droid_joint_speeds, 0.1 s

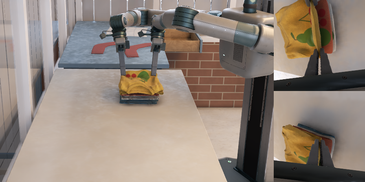R joints 86 57 -81 106 -77 73 -110, 601 -243 93, 9 44 -89, -37 -82 -44, 6. L joints 106 -21 -101 87 96 -99 80, 466 -180 92, 27 36 -89, -37 -82 -44, 7. Torso joints 590. Base. Camera 1507 1687 792, -43 -84 -35, -89 45 2

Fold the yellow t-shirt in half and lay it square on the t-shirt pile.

[-0.08, 0.07, 0.01, 0.00, 0.03, -0.08, -0.10, 1.00, -0.31, -0.08, 0.17, -0.13, -0.30, -0.36, 0.02, 1.00, 0.006, 0.000, 0.000, 0.00]
